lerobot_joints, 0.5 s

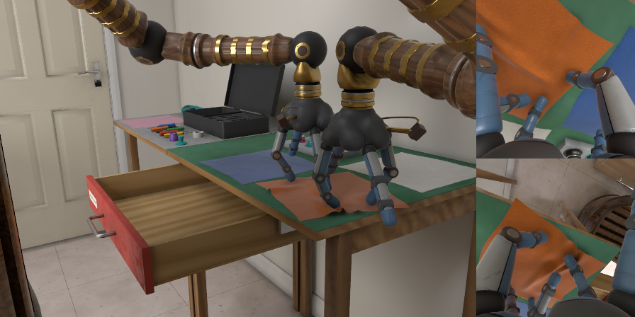R joints 41 54 -95 110 54 -97 -82, 568 -77 839, 0 0 -100, -87 50 0, 52, tips 0 -34 178, 146 0 158, 1 37 179, -146 0 158. L joints 39 63 -98 102 62 -88 35, 623 101 839, 0 0 -100, -86 50 0, 56, tips 0 38 179, 139 0 164, 0 -38 179, -146 0 157. Torso joints 384. Base. Camera -70 -560 1134, 58 78 -26, 80 -60 -3
{"right_j1.pos": 41.3, "right_j2.pos": 53.8, "right_j3.pos": -95.4, "right_j4.pos": 110.0, "right_j5.pos": 53.7, "right_j6.pos": -97.4, "right_j7.pos": -82.0, "right_grip.pos": 26, "right_thumb_x.pos": 0.0, "right_thumb_y.pos": -33.8, "right_thumb_z.pos": 178.4, "right_index_x.pos": 145.7, "right_index_y.pos": 0.0, "right_index_z.pos": 157.6, "right_middle_x.pos": 0.5, "right_middle_y.pos": 37.4, "right_middle_z.pos": 179.1, "right_ring_x.pos": -145.8, "right_ring_y.pos": 0.1, "right_ring_z.pos": 157.5, "left_j1.pos": 39.5, "left_j2.pos": 63.0, "left_j3.pos": -98.0, "left_j4.pos": 102.3, "left_j5.pos": 62.0, "left_j6.pos": -88.4, "left_j7.pos": 34.9, "left_grip.pos": 28, "left_thumb_x.pos": 0.0, "left_thumb_y.pos": 37.6, "left_thumb_z.pos": 179.2, "left_index_x.pos": 139.0, "left_index_y.pos": -0.1, "left_index_z.pos": 163.7, "left_middle_x.pos": 0.1, "left_middle_y.pos": -37.7, "left_middle_z.pos": 179.1, "left_ring_x.pos": -146.1, "left_ring_y.pos": 0.0, "left_ring_z.pos": 157.5, "t1.pos": 383.7, "forward.pos": 0.0, "left.pos": 0.0, "turn_left.pos": 0.0}

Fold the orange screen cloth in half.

{"right_j1.pos": 41.1, "right_j2.pos": 54.0, "right_j3.pos": -95.0, "right_j4.pos": 110.4, "right_j5.pos": 54.0, "right_j6.pos": -97.9, "right_j7.pos": -81.7, "right_grip.pos": 25, "right_thumb_x.pos": 0.0, "right_thumb_y.pos": -33.6, "right_thumb_z.pos": 178.4, "right_index_x.pos": 145.8, "right_index_y.pos": 0.0, "right_index_z.pos": 157.5, "right_middle_x.pos": 0.2, "right_middle_y.pos": 33.8, "right_middle_z.pos": 179.4, "right_ring_x.pos": -146.4, "right_ring_y.pos": 0.1, "right_ring_z.pos": 157.9, "left_j1.pos": 39.6, "left_j2.pos": 63.2, "left_j3.pos": -97.7, "left_j4.pos": 102.7, "left_j5.pos": 62.2, "left_j6.pos": -88.7, "left_j7.pos": 35.0, "left_grip.pos": 23, "left_thumb_x.pos": 0.0, "left_thumb_y.pos": 33.0, "left_thumb_z.pos": 178.8, "left_index_x.pos": 142.9, "left_index_y.pos": -0.1, "left_index_z.pos": 159.7, "left_middle_x.pos": 0.1, "left_middle_y.pos": -32.8, "left_middle_z.pos": 179.0, "left_ring_x.pos": -144.2, "left_ring_y.pos": 0.0, "left_ring_z.pos": 159.5, "t1.pos": 383.7, "forward.pos": -0.1, "left.pos": 0.1, "turn_left.pos": 0.0}
